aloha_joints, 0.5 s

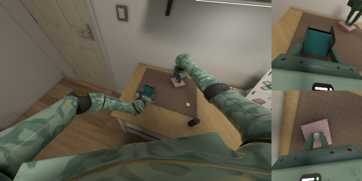R joints 52 29 -35 49 62 -105 -54, 558 -427 848, 0 -25 -97, -100 -4 1, 23. L joints 64 -6 -123 70 -3 -58 -49, 483 -150 837, 74 -51 -43, -57 -82 0, 81. Torso joints 390. Base. Camera 120 -10 1415, 56 -8 -83, -14 -99 0
[1.125, -0.096, -2.145, 1.217, -0.050, -1.012, -0.853, 0.74, 0.901, 0.500, -0.619, 0.862, 1.087, -1.824, -0.948, 0.21, 0.390, 0.000, 0.000, 0.000]

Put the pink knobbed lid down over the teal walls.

[1.125, -0.096, -2.145, 1.216, -0.050, -1.010, -0.852, 0.71, 0.914, 0.524, -0.521, 1.081, 1.274, -2.207, -0.617, 0.19, 0.390, 0.000, 0.000, 0.000]
